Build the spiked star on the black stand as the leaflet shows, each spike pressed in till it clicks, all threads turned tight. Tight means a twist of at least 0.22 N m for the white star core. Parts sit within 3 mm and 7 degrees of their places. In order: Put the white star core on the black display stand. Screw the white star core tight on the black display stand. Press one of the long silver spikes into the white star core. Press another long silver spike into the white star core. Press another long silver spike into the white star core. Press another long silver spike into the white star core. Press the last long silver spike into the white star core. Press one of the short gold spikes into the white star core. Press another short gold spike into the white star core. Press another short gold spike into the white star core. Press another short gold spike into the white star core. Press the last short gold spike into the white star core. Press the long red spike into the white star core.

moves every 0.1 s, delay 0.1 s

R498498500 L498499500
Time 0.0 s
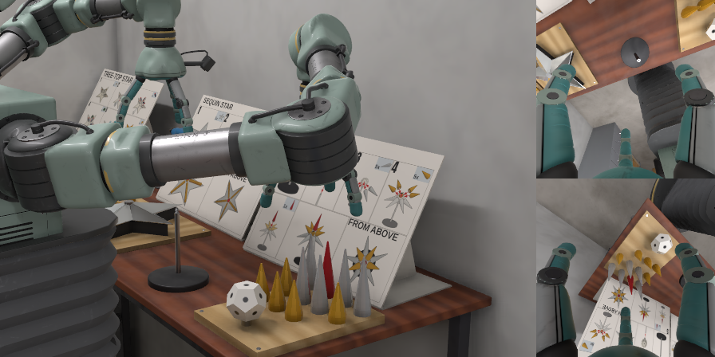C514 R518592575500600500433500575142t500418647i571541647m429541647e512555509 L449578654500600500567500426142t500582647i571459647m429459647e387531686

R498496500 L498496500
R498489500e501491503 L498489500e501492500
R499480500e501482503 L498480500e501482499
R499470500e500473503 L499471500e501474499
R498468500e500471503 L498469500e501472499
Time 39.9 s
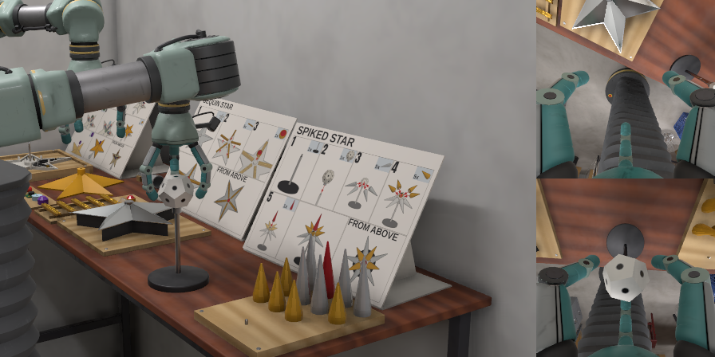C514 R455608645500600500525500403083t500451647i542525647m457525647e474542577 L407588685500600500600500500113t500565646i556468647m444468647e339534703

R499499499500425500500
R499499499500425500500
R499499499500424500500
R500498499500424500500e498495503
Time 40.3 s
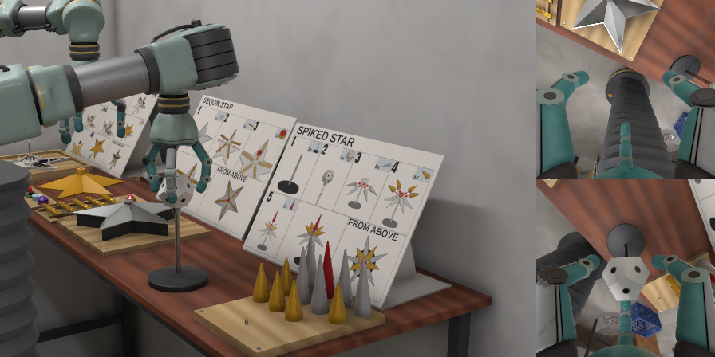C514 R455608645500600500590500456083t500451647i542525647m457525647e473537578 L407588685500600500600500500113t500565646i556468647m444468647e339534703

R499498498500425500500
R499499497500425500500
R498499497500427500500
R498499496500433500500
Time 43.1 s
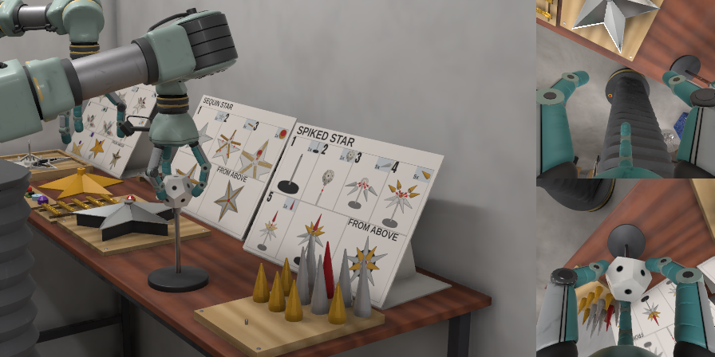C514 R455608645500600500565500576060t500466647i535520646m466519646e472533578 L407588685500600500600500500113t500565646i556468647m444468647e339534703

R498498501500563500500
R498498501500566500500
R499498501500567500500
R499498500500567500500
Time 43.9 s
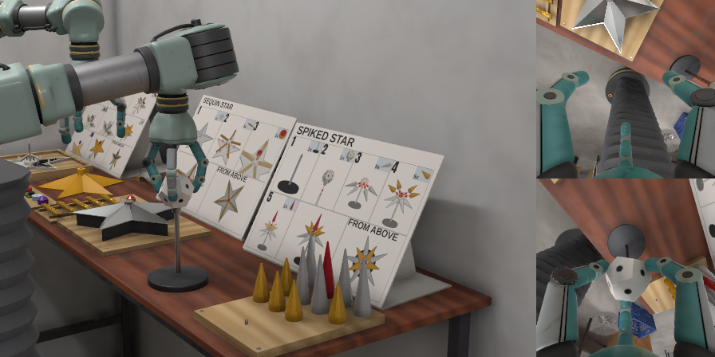C514 R455608646500600500582500443059t500465647i534519646m466519646e473537578 L407588685500600500600500500113t500565646i556468647m444468647e339534703

R501498499501567500500
R501498499500567500500
R501498499501568500500
R501498499500568500500
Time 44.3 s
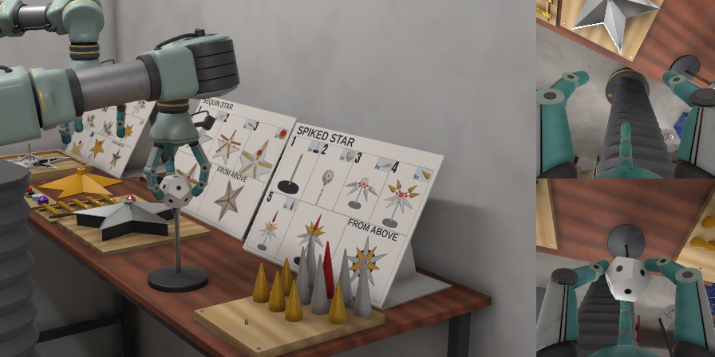C514 R455608646500600500520500402059t500465647i534519646m466519646e474541578 L407588685500600500600500500113t500565646i556468647m444468647e339534703

R501498498501568500500
R501498498501567500500
R501498497501567500500
R500498497500567500500t500509497i488495497e501517501
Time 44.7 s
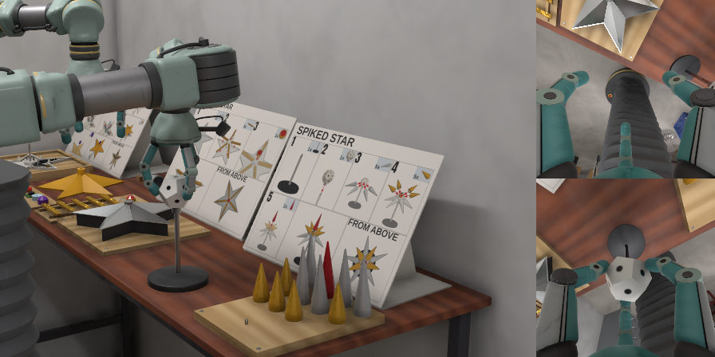C514 R456608646500600500445500416059t500465647i534519646m466519646e474545578 L407588685500600500600500500113t500565646i556468647m444468647e339534703

R500498497500567500500
R500498497500567500500
R499498497500567500500
R499498497500568499500
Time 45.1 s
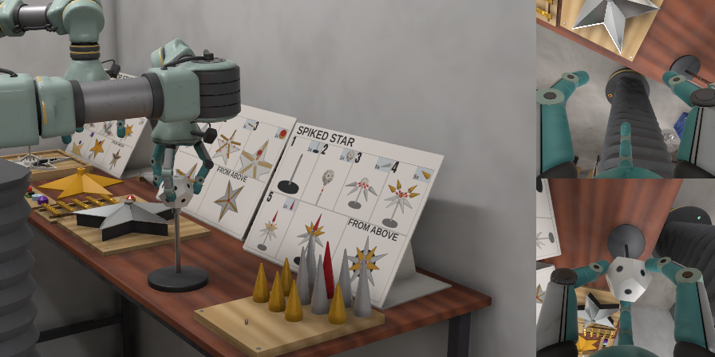C514 R456608646499600500403499478059t500466646i534520646m466519646e475550578 L407588685500600500600500500113t500565646i556468647m444468647e339534703

R499498497500568499500
R498498497500568499500
R498498497500567500500
R498498498500556500500
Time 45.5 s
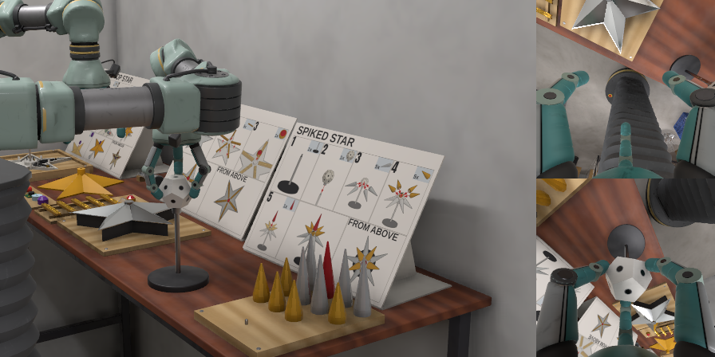C514 R456608645500600500415500553059t500466646i534520646m466519646e475555577 L407588685500600500600500500113t500565646i556468647m444468647e339534703

R498498498500535500500m513495497
hold
hold
hold
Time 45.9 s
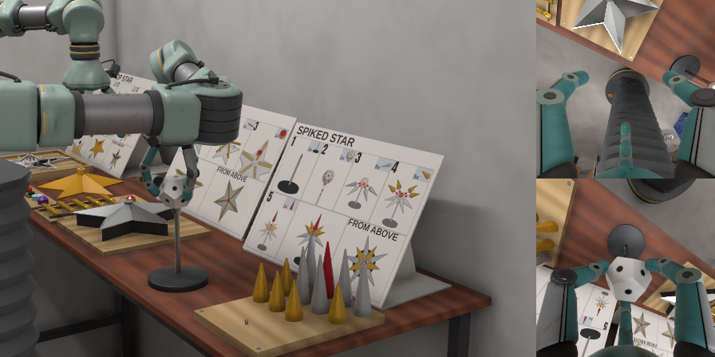C514 R456608645499600501442499582059t500466646i534520646m466520646e475558577 L407588685500600500600500500113t500565646i556468647m444468647e339534703

R499498499499500499500
Ri487496498m513494497
hold
Rt500506498i490497498m510496498
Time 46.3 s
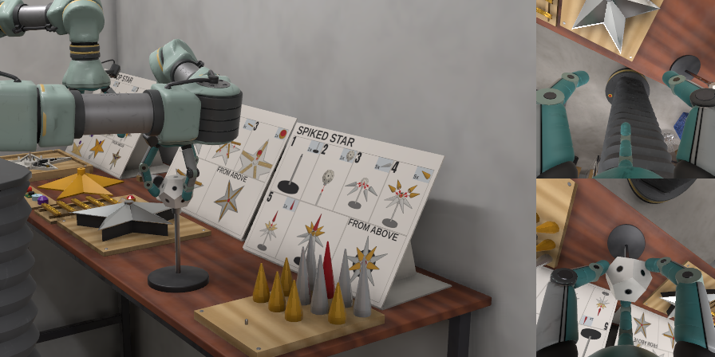C514 R456608645500600500443500582059t500466646i534520646m466520646e475558577 L407588685500600500600500500113t500565646i556468647m444468647e339534703

Rt500502499i497498499m503498499
Rt500499500i501500500m499500500
Rt500498500i502501500m498501500
Rt500497500i503502500m498502500
Rt500496500i503502500m497502500
Rt500488500i508505500m492505500
Ri505503500m495503500
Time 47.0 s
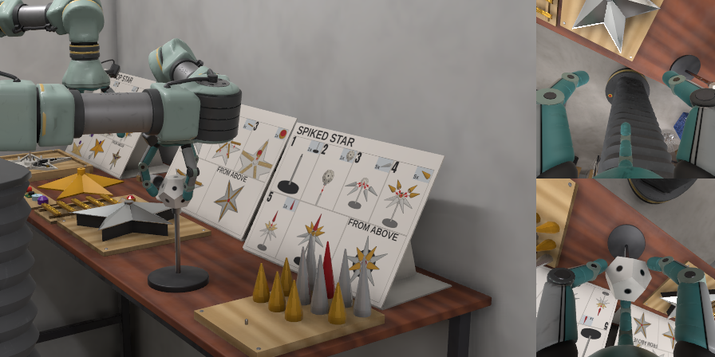C514 R456607645500600500443500582067t500462647i538521646m463521646e475558577 L407588685500600500600500500113t500565646i556468647m444468647e339534703

hold
Rm499500500
R499499499500497500500
R499499499500483500500
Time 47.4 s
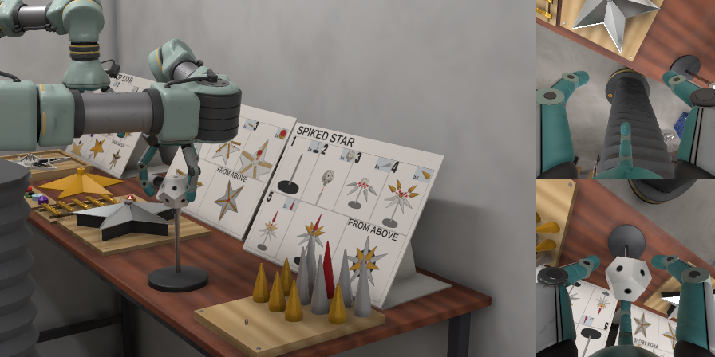C514 R456608645500600500443500582081t500451647i542524646m458524647e475558578 L407588685500600500600500500113t500565646i556468647m444468647e339534703

R498499500500466500500
R498498500500447500500
R498498501501435500500
R499498501501428500500
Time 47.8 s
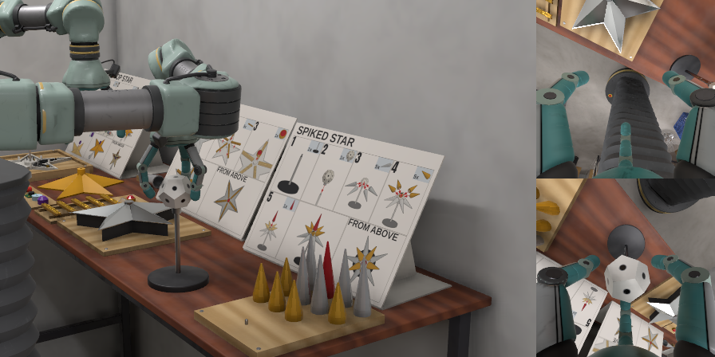C514 R456608645500600500420500560082t500451647i543524646m458524647e475555578 L407588685500600500600500500113t500565646i556468647m444468647e339534703

R499499500500426500500e499488502
R499499499500425500500
R499499499500424500500
R500498499500424500500
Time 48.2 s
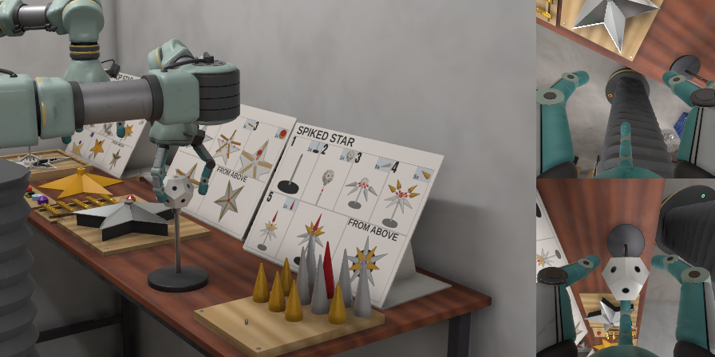C514 R455608645500600500402500482082t500451647i543524646m458524647e475550578 L407588685500600500600500500113t500565646i556468647m444468647e339534703

R500498499500424500500
R499498499500425500500
R499499498500425500500
R499499498500425500500
